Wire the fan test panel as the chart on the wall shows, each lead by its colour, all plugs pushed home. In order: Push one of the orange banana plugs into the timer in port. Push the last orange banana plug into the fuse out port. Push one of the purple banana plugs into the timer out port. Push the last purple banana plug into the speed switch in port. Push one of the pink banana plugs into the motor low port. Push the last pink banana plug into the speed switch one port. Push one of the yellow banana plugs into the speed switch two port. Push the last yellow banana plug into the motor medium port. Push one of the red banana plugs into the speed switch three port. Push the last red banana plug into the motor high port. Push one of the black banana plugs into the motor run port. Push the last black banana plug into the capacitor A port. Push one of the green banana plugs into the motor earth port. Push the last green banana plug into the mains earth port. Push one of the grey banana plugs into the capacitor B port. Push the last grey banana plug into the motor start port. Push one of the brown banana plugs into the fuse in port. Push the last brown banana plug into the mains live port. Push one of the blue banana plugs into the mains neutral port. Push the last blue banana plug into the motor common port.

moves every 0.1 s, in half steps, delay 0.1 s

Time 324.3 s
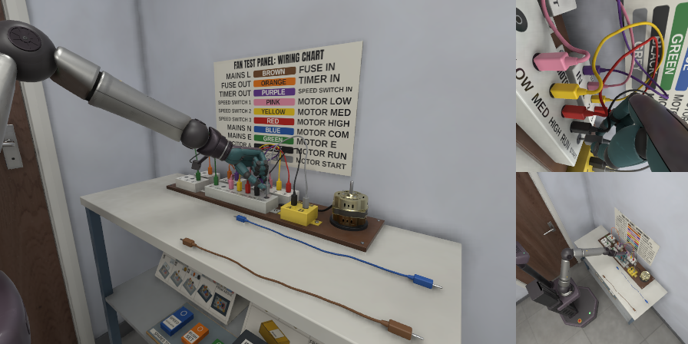C515 R505556424560570461560492580001t514536625i516558626m507545562r490544556l478542550e397478372

Rt502516494i503484494m500500501
R500504498t502518493i503482493
Rt503520493i503480492
Rt503522492i504477491
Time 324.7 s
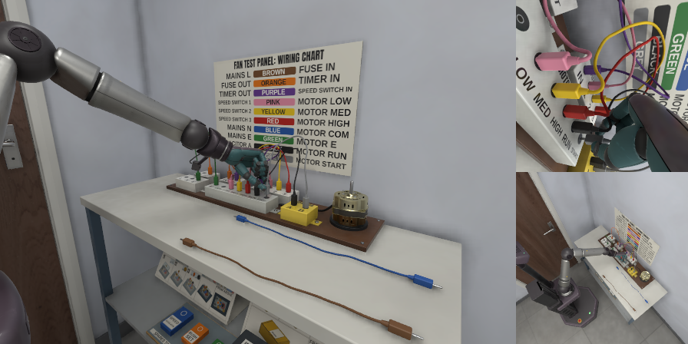C515 R505556424561570461560492580000t514537624i516559626m507545563r490544556l478542550e397478372

Rt503524490i504475489
R500504496t504530486i506470485
R499508494t505531485i506469484
R499510492t505531485
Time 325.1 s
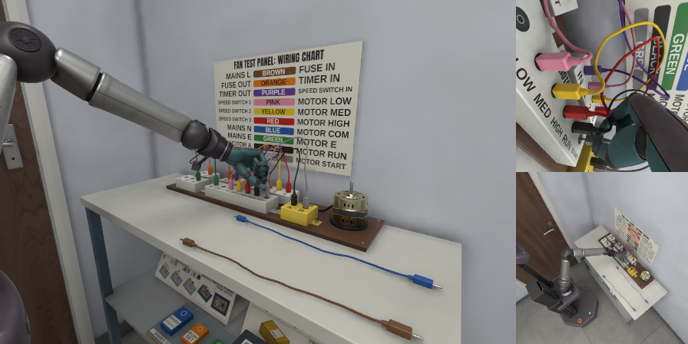C515 R505556424561570461560492580000t514538624i516558626m507545563r490544556l478542550e397478372

Rt505531485i506468484
hold
hold
R499510492
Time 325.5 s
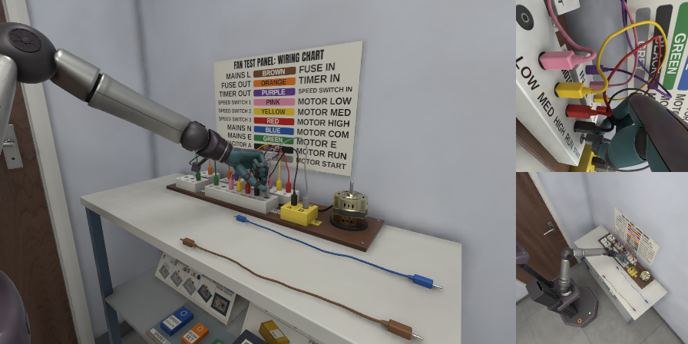C515 R505557423561570462560492580000t514538624i516559626m507545563r490544556l478542550e396479373

R499516492
R497520490
R499524490
R499526490
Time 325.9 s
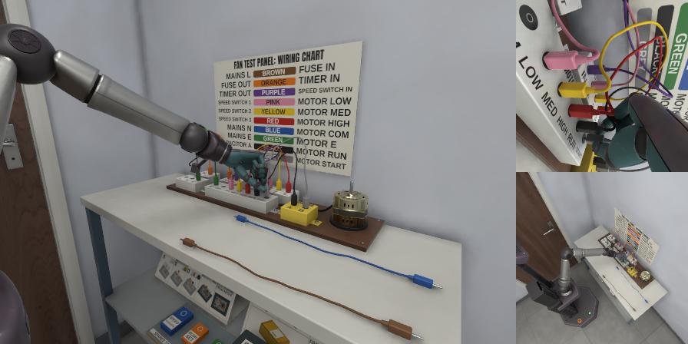C515 R504558423561569462560491580000t513538624i516559626m507545563r490544556l478542550e396479373

R501524492
R501522490
R501516490
hold
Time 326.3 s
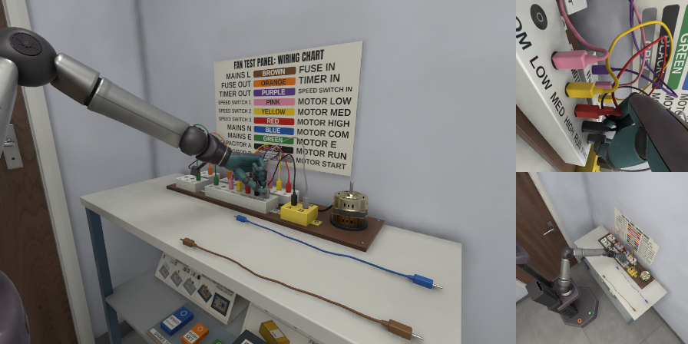C515 R504560423561569462560491580000t511539624i516559626m507545563r490544556l478542550e395480375

hold
R501506494
R500498498t506520491i504476489m500500502r500499502l500499501
R500494500t505503498i502493496m499500504r500498506l501498505
R496492500t503490501i499505499m499497509r500496507l501497507
R488480503t502489501i496507500m500498508r500498507l501498505
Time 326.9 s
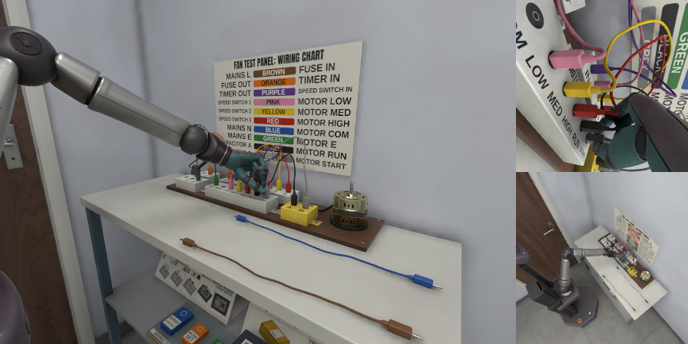C515 R504559423561570461560492579000t514538624i519560626m507545565r490542558l478541552e396480374

R478460502t501489501i497507500m500499504r500499505
R466436501502500502500t500495500i498504500m500500502r500500502l500500502
R456426496503500506500t500499500i499500500m500501502r500500502
R448444476514498523500t500501500i500499500l500500502
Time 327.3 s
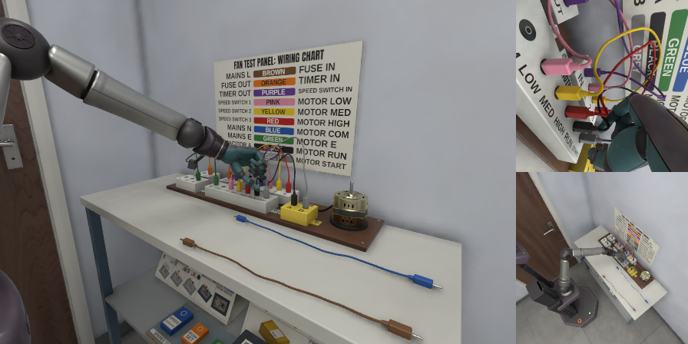C515 R501554424560570461560492580013t515527624i515567625m506543572r490540565l479539558e395476370

R442474449527498540500
R446502427534496553500
R450516422537494557500
R456518422537494557500
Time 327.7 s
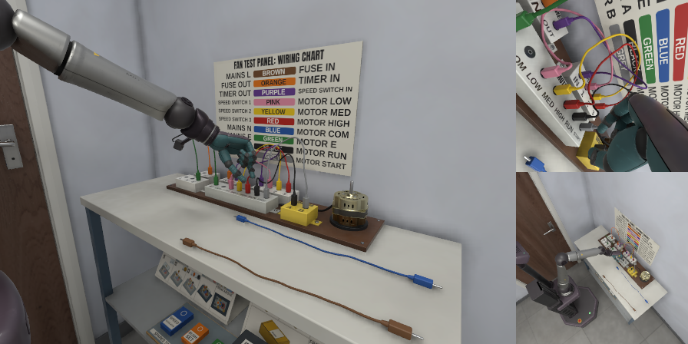C515 R492548418546584471560494579013t515527624i515566625m507543574r490540567l478539559e396467352

R460514424537496555500
R460510424537496555500
R460508422539496558500
R459508420541496560500
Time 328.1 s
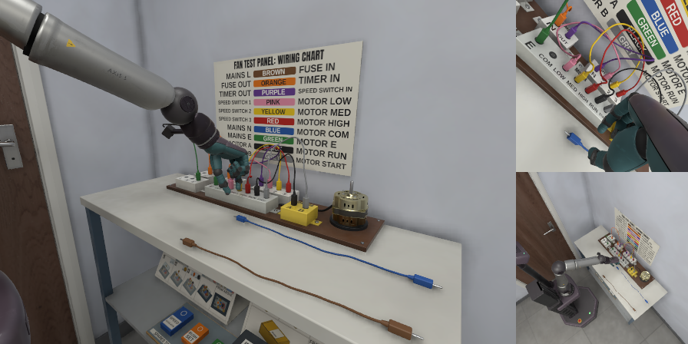C515 R483552405517598491560498580013t515527624i515566625m507543574r490540567l478539559e400463334

R459508418543496560500
R459510418543494562500
R459512416543494562500
R459516416543494562500
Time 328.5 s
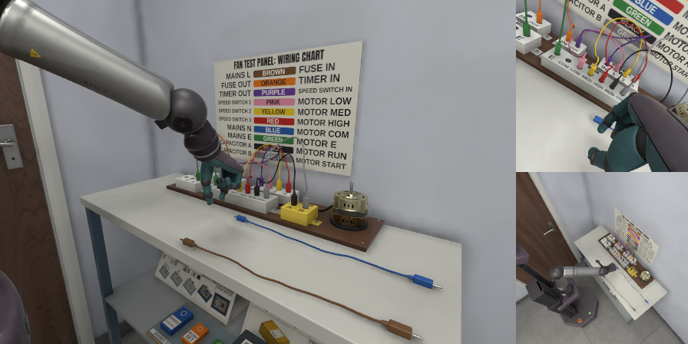C515 R475554393482598513558500581012t515527624i515566625m507543574r490540567l478539559e402463326

R457524416543496562500
R462540427537496555500
R472562447529498541500
R485572469516498523500
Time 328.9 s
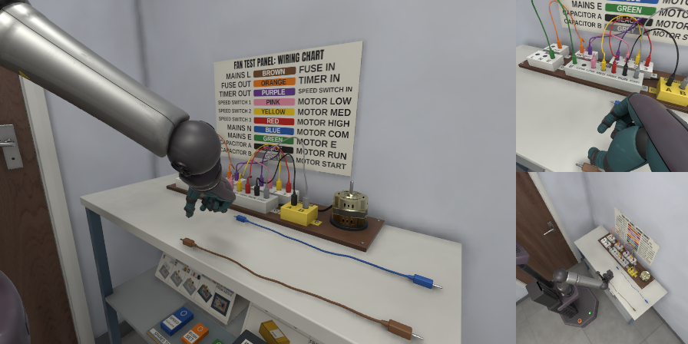C515 R466557380450580533555500583012t515527624i515566625m507543574r490540567l478539559e411465323

R493566485507500511500
R497552494
R498538498
R498524498
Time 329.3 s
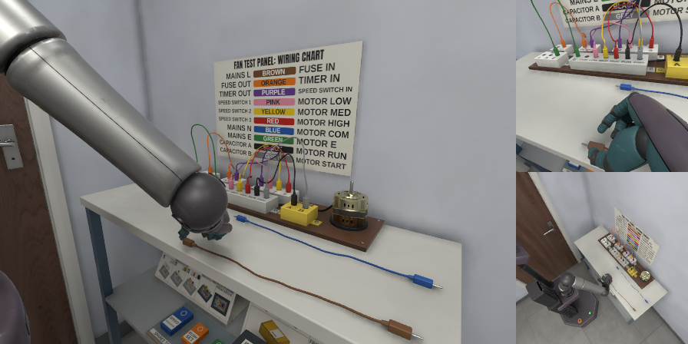C515 R464568377442572538555500584012t515527624i515566625m507543574r490540567l478539559e422469321

R498512498500500500500
hold
hold
hold
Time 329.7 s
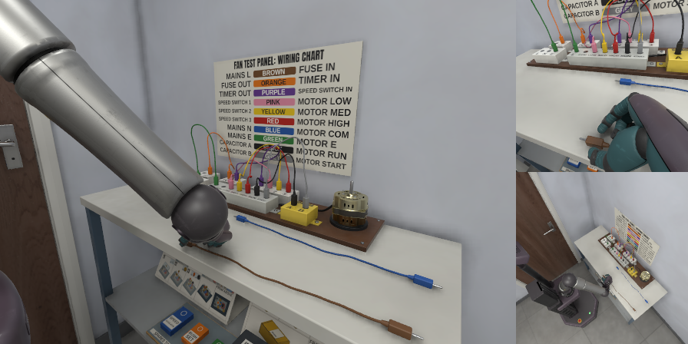C515 R464571377442572538555500584012t515527624i515566625m507543574r490540567l478539559e425470321

hold
hold
R498498502
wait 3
R498504500t500505500i501495500
R498508502
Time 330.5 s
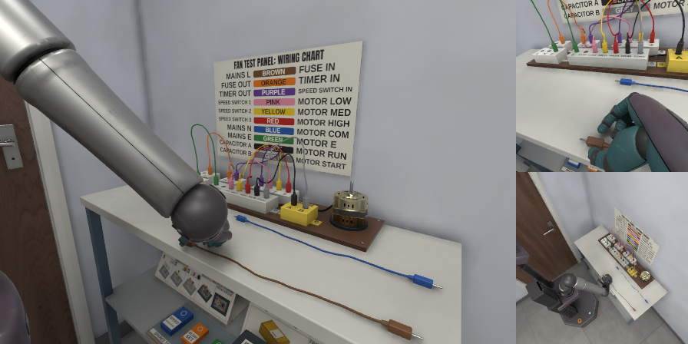C515 R464571377442572538555500584012t515527624i515566625m507543574r490540567l478539559e425470321

R498510502t500505500i501495500
Rt500505500i500495500
Rt500505500i500495500
Rt500505500i500495500
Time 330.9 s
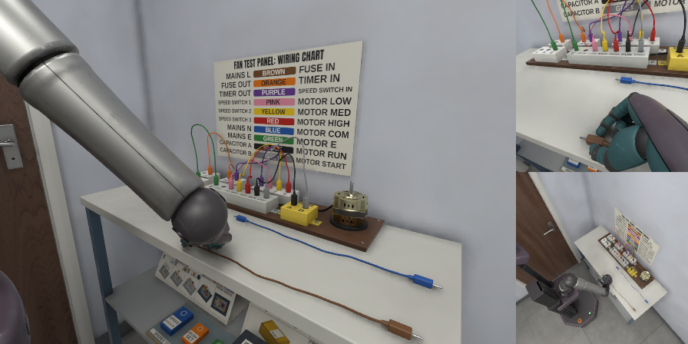C515 R464572377442572538555500584004t515533625i516560626m506543574r490540567l478539559e426471321

Rt500503499i501496499r500500499
R498496498t500507497i501492497m500500498r500501498l500500499
R500488498t501512495i502488495m500500497r500500497l501500497
R502478496m500500497r500500497
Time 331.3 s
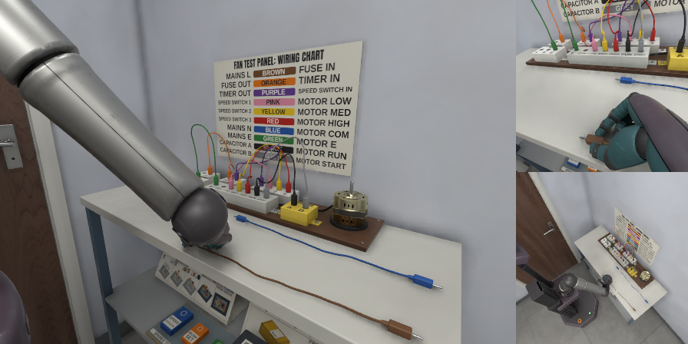C515 R464572377442572538555500584002t515534625i516558626m506544574r490540566l478539559e426471321

R507464493t501513496i502488496m500500497r500500497l501501497
R509456491m500500497r500500497
R507464493m500500497r500500497l500500498
Rm500500497r500500497l500500498
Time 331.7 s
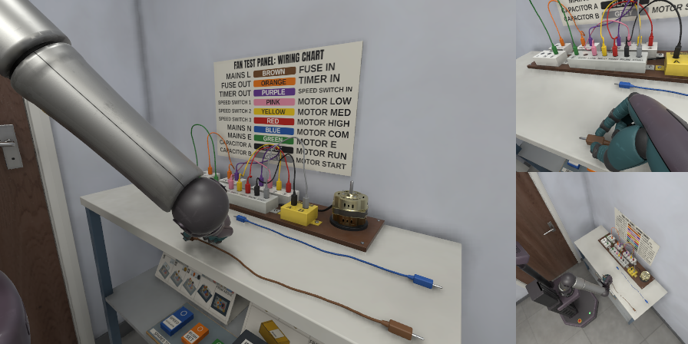C515 R465567376442572538555500583000t515535624i516558625m507544570r490540562l479540556e423469321

hold
Rm500500497r500501497l500501498
hold
Rm500500497l500501498
R491494515498500496500r499501499
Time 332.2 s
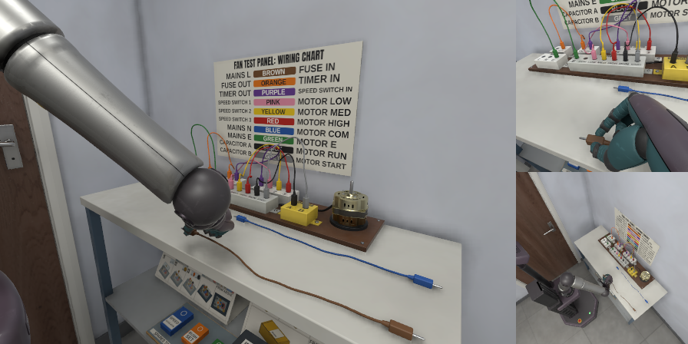C515 R466565376442572538555500584001t515535624i516558626m507544566r490541558l479541553e421468321

R476486546493500485500
R457474583486498475500m500501498r500501499l500501499
R440466615479498464500
R430462635475498458500
